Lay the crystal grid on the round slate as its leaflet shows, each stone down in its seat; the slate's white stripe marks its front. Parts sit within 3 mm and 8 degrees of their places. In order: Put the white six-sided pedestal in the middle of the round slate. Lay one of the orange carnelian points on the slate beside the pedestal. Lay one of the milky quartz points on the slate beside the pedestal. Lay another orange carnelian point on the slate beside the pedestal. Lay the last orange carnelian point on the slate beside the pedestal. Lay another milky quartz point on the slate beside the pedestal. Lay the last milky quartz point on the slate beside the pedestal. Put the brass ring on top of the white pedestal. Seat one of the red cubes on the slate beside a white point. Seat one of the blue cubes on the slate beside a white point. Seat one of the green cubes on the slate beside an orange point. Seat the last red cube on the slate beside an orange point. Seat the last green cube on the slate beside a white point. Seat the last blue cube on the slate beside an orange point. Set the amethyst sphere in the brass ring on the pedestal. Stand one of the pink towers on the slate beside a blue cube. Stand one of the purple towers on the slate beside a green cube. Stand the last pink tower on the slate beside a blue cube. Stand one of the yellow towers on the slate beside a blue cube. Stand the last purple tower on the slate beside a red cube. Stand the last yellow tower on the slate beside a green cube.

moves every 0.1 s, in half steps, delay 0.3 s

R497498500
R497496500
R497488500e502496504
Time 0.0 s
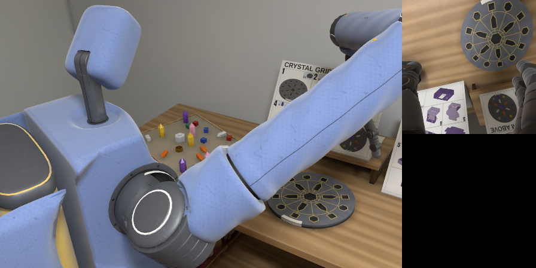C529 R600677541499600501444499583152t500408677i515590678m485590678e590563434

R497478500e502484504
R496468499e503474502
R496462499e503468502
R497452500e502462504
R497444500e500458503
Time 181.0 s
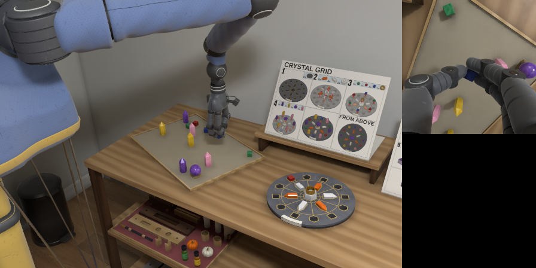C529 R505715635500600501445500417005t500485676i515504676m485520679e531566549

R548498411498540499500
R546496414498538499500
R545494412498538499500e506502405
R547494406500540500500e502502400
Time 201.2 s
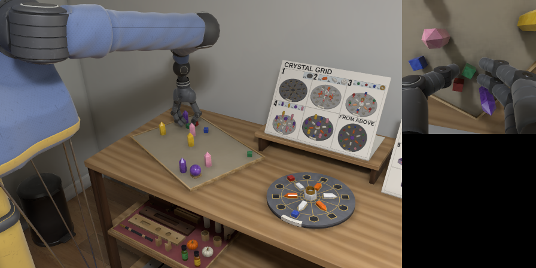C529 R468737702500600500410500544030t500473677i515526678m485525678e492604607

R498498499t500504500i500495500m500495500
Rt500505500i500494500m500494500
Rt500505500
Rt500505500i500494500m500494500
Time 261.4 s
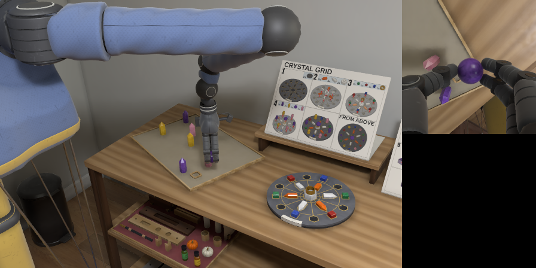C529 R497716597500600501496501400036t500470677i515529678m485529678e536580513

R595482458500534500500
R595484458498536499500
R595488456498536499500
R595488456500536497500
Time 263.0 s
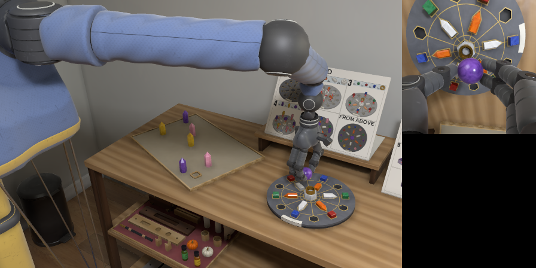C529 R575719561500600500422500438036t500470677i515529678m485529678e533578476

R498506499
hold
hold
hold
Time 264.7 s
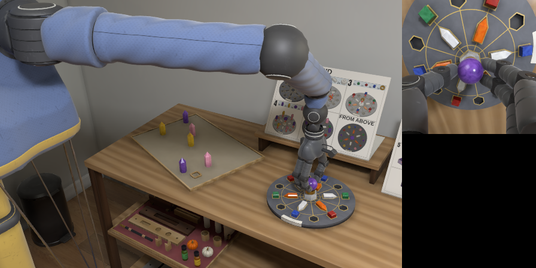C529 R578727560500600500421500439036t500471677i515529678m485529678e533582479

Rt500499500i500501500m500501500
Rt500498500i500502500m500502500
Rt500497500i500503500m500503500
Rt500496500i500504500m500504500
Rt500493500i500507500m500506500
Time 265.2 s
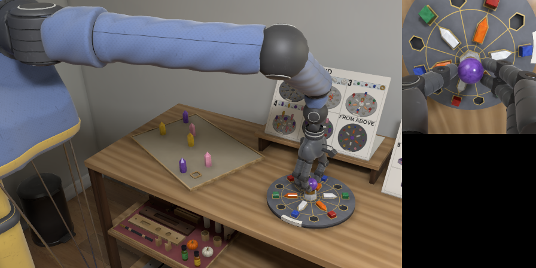C529 R578727560500600500421500439039t500469677i515531678m485531679e533582480

Ri500505500m500504500
Ri500502500
Rt500499499
Rm500500499
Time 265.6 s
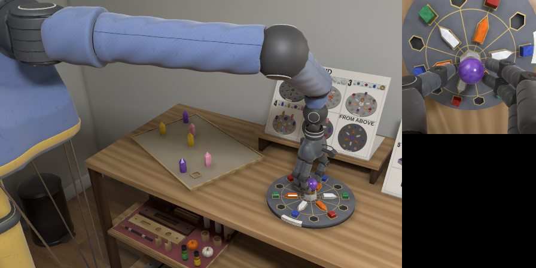C529 R578728560500600500421500439050t500464677i515536678m485536679e533582480

R496494499
hold
R498494499
hold
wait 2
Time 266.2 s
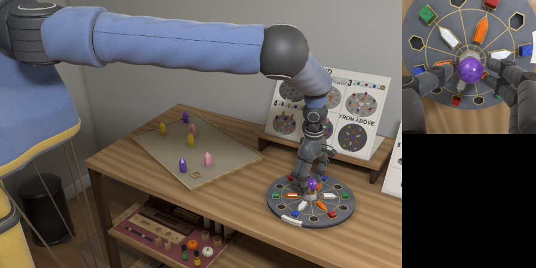C529 R578727560500600500421500439052t500462676i515537678m485536678e533582479

R497486500
R497474500
R496454502
R494438505t500504500i500496500m500496500
R478428523i500495500
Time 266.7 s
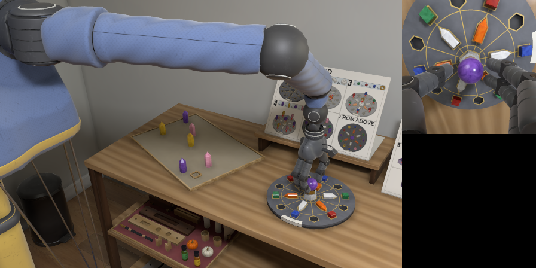C529 R578727560500600500421500439053t500462676i515537678m485537678e533581479

R461426543t500504500i500495500m500496500
R445434564499496502500t500504500i500495500m500496500e507478530
R436444577499494502500t500504500i500496500m500496500e510480544
R429456582499492502500t500502500i500498500m500499500e511486553
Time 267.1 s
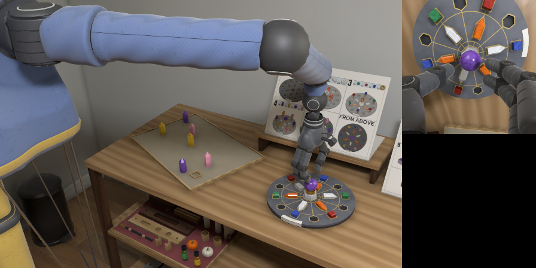C529 R577715562501600500421501439047t500464676i515534678m485534678e533577476

R428464584499490502500t500505499i500496499m500497499e510490560
R427474585499488502500t500501500i500499500m500499500e510496567
R426480587502488501500t500504499i500497499m500497499
R423488587502488501500t500500501i500499500m500500501
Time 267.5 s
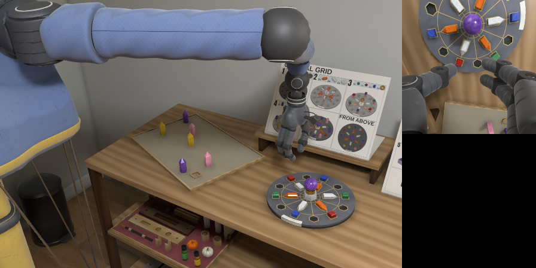C529 R566705574501600500423501437039t500468676i515530678m485530678e534572482

R423490587500486500500t500503500i500497500m500498500e506500579
R423494587499484502500t500498501i500501501m500500501e505500588
R423498587499484502500e502506588
R424500586502484501500e501508586
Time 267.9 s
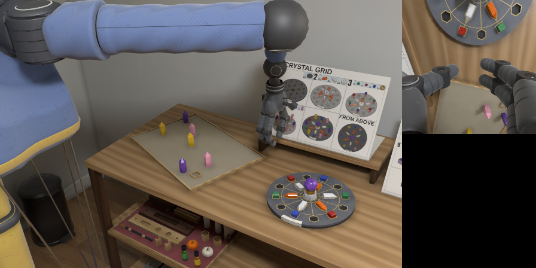C529 R549700595500600501429500430034t500472676i515527677m485528677e536572496

R423502587502484501500t500499500e494508585
R423496587502484501500
R421500586500484500500
R425496589501484498500
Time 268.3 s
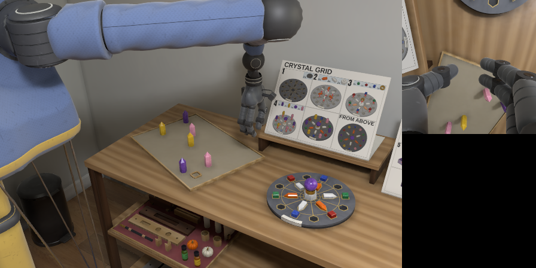C529 R534700614500600500438500422035t500470677i515528678m485528678e537572515

R425494589500484500500
R426494587500486500500e477504595
R423496587500486500500e474502600
R424502586501486498500e469508596
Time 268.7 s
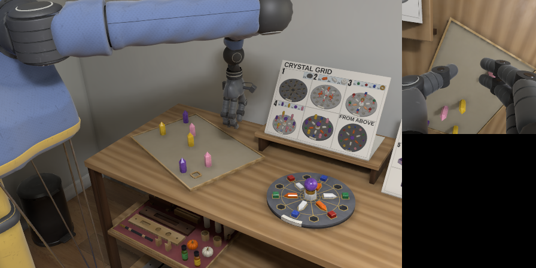C529 R518700633500600500448500415036t500470677i515528678m485528678e534573534

R426506587501488498500e465512591
R427508588502488501500
R424524583500488500500
R428528584501490498500
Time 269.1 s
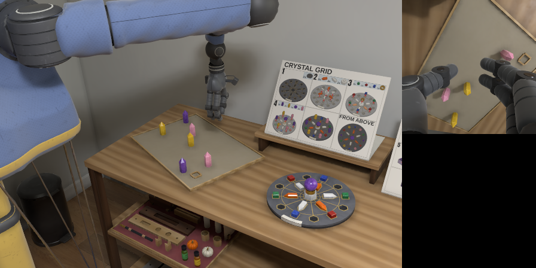C529 R502701651500600499457499410036t500470677i515528678m485528678e529574555

R429534582503490500500
R435544574
R444548566501496498500
R457550548501498498500e457536558
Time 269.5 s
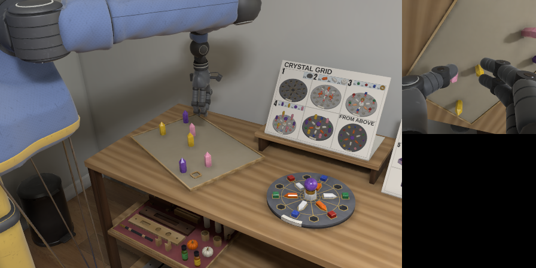C529 R489704668499600499464499407036t500470677i515528678m485528678e519577576

R470546530
R485536514
R494520505
R496510499
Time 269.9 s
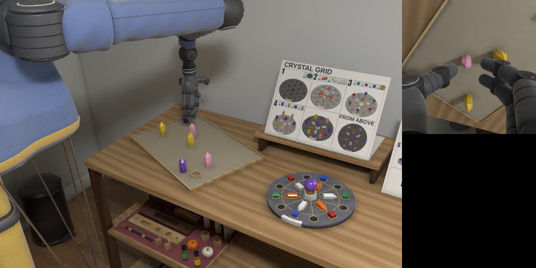C529 R476715684499600499468499405036t500470677i515528678m485528678e509585591

hold
hold
hold
R497506500
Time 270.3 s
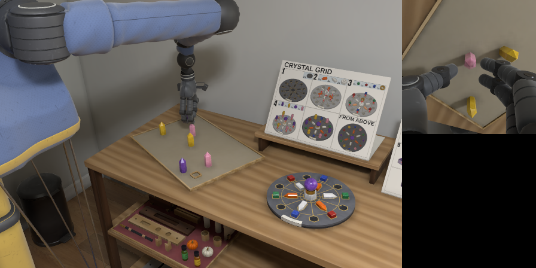C529 R474721686500600500468500405036t500470677i515528678m485528678e507589594

R498516499
R497524498500498500500
R497528498
R496530499
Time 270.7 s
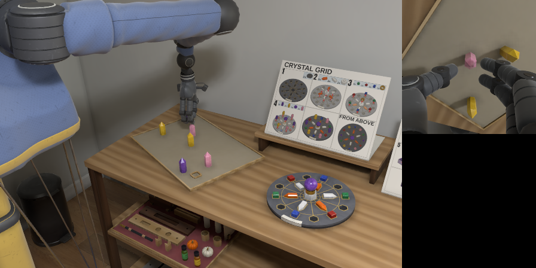C529 R474722686500600500468500405036t500470677i515528678m485528678e507589594

R497530498
R498524499
R498518499
R497510500
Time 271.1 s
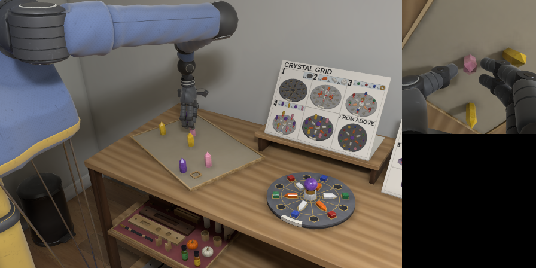C529 R473729686499600500469500405036t500470677i515528678m485528678e506593594

hold
hold
Rt500504500i500495500m500496500
Rt500505500i500494500m500495500
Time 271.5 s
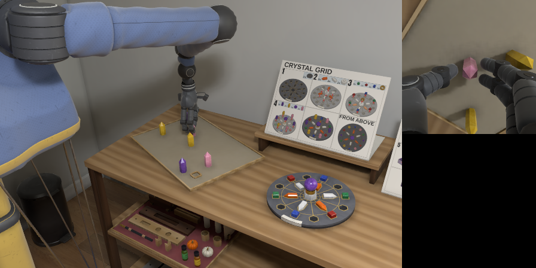C529 R474733686499600500469500405036t500470677i515528678m485528678e505596595

Rt500505500m500495500
Rt500505500i500494500m500495500
Rt500505500i500494500m500495500
Rt500505500i500494500m500495500
Rt500505500i500494500m500495500
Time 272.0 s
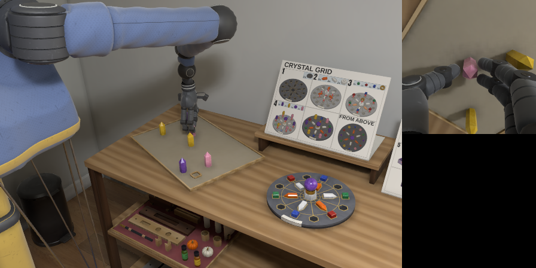C529 R474733686499600500469500405028t500474677i515524678m485525678e505596595

Rt500500501i500499500m500495500
Rt500502499i500497499m500498499
Rt500506497i500495497m500496498
Rt500508497i500494498
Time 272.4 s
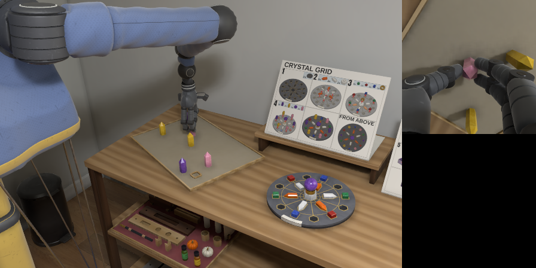C529 R474733686499600500469500405017t500479677i515518679m485519678e505596595

Ri500495498m500496498
Rm500495499
Ri500495498
hold
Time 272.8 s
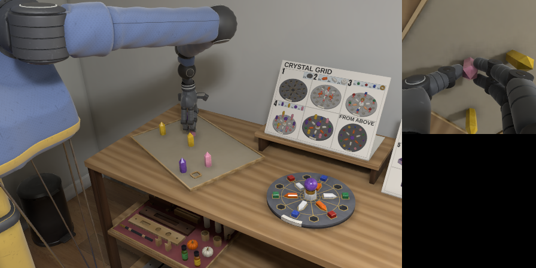C529 R474733686499600500469500405015t500480676i515516678m485518678e505596595

hold
R498488499
R500478497
R504462488
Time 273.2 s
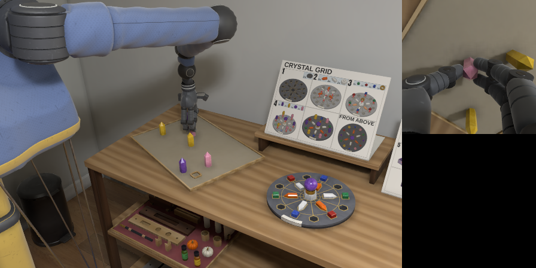C529 R474733686499600500469500405014t500480676i515516678m485518678e505596595

R511450476
R525440456500502500500t500507497i500494498m500495497
R538442436500506500500t500508497i500493498m500494497e546460444
R547446423500510500500t500509496m500493497
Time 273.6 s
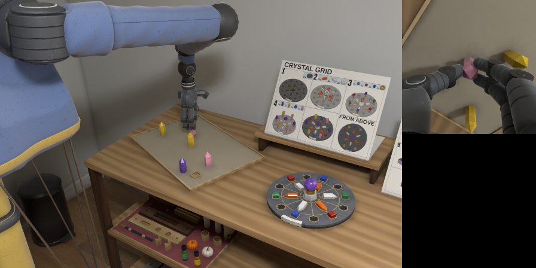C529 R474730685500600500468500405014t500480676i515516678m485518678e506594593

R551452418497514500500t500509497
R553460412497518500500
R554464413497520500500i500492497
R555470412499522502500
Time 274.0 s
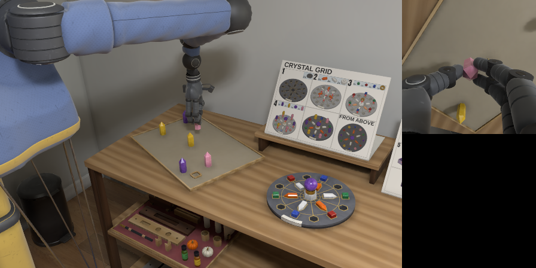C529 R482717673500600501465501406014t500481676i515516678m485518677e516585580

R554476410500522500500e538486409
R556482407498524499500
R558486408497526500500
R558492408499528502500
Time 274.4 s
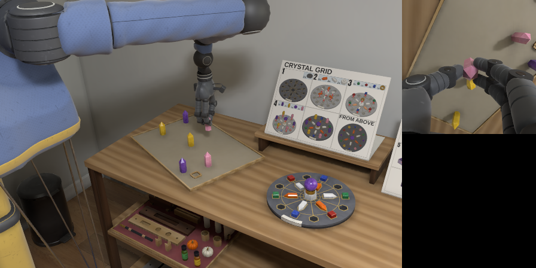C529 R494710654500600501452501412013t500481676i515516678m485518677e527581560

R556498407500530500500
R556500407498532499500e517500403
R558500408498532499500e513496405
R559498410498532499500e510498403
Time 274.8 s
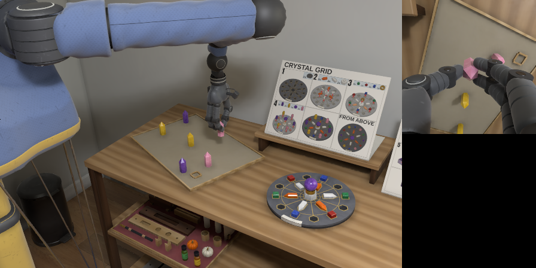C529 R507707634500600501436500423013t500481676i515516678m485518677e533579539

R558500408497532500500e506504405
R558496408499532502500e502498402
R558494408500532500500
R556492407498530499500
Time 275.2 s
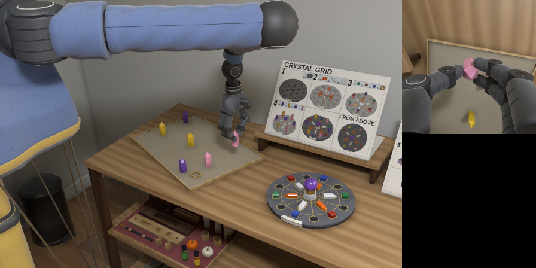C529 R520708615500600500420501440013t500481676i515516678m485518677e536578517

R555490409498530499500
R557492410498530499500e489494410
R558494408500528500500e487494416
R556496407500528500500e483498413
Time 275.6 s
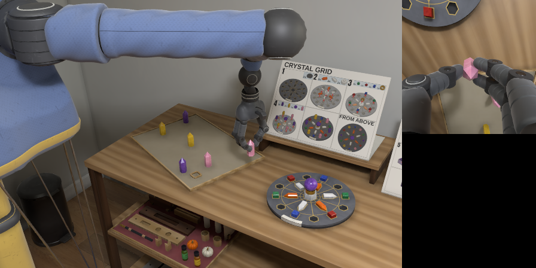C529 R532708595500600500408500460013t500481676i515516678m485518677e536578496

R556500407498526499500e483502423
R556504407498526499500e480500426
R555510409498524499500e479508430
R557514410500522497500e481502441
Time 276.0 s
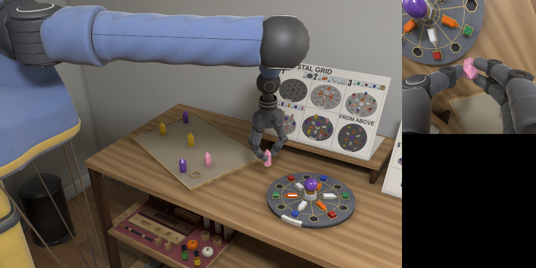C529 R545707575500600500402500481013t500481676i515516678m485518677e533577477

R554526413498520499500
R554530413500520500500
R550538415501518498500
R545542422500512497500
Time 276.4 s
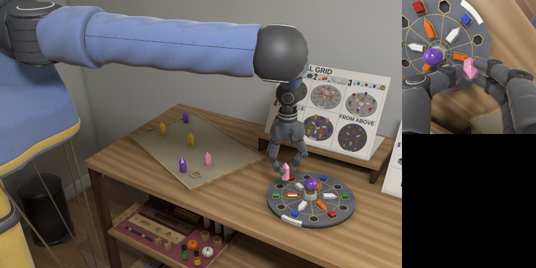C529 R558710555500600499400500498013t500481676i515516678m485518677e529577463

R540544432500506497500
R530544450
R519540467
R509530484e504510511
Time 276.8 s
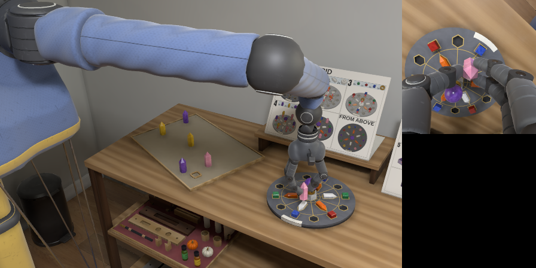C529 R569718538500600499401500511013t500481676i515516678m485518677e525579454

R500518493500500500500e507504515
R500506497
hold
R496496499
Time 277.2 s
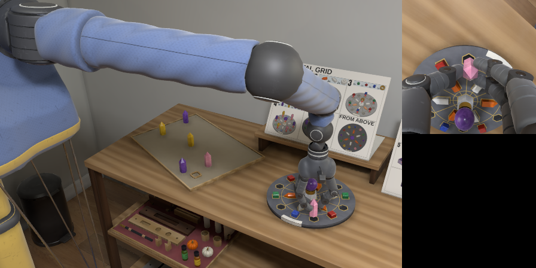C529 R574728530500600499401500512013t500481676i515516678m485518677e525582453

hold
hold
hold
R497498500
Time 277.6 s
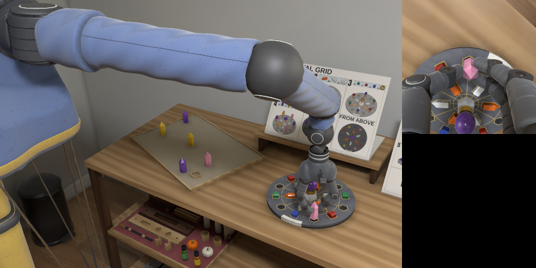C529 R575729529500600499401500512013t500481676i515516678m485518677e525582454

R499500502
R499504502
R499506502501498498500
R497506500
R497504500
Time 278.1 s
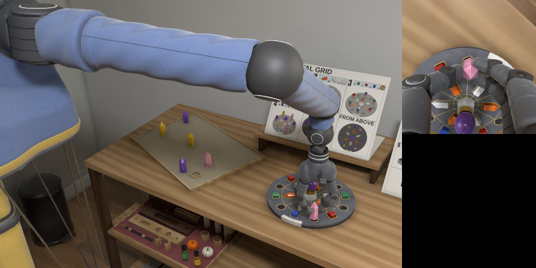C529 R575730529500600499401500512013t500481676i515516678m485518677e525582454

R497502500
R497502500
hold
R497500500
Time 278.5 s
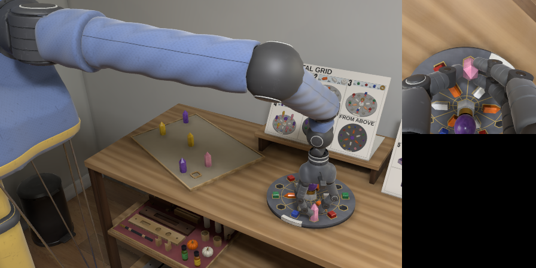C529 R575732530500600500401500511013t500481676i515516678m485518677e525583454

hold
hold
Rm500494498
hold
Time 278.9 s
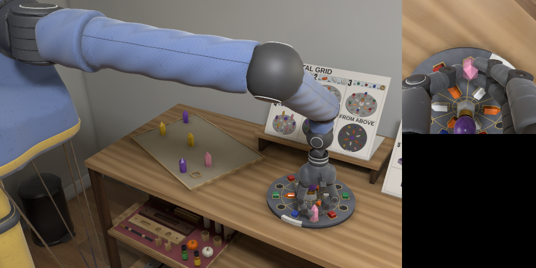C529 R575733530500600500401500511013t500481676i515516678m485517677e525583455

hold
Rt500505498i500496498m500497499
Rt500499500i500499500m500499500
Rt500498500i500501500m500502500
Rt500497500i500503500m500503500
Rt500497500i500504500m500504500
Rt500494500i500510500m500508500
Ri500510500m500508500
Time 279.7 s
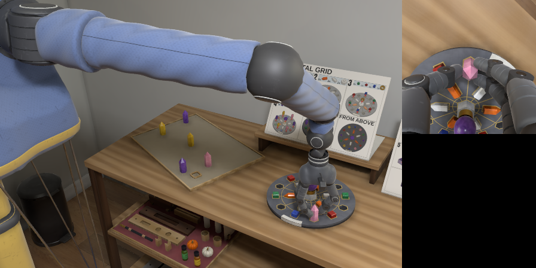C529 R575733530500600500401500511016t500479676i515517678m485518678e525583455

Ri500507500m500504500
Ri500502500
hold
hold
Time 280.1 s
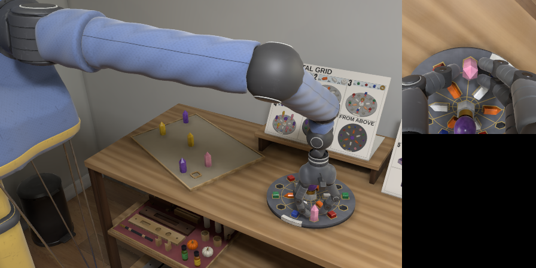C529 R575733530500600500401501511031t500473676i515526678m485526678e525583455

R497494500
hold
R497494500
hold
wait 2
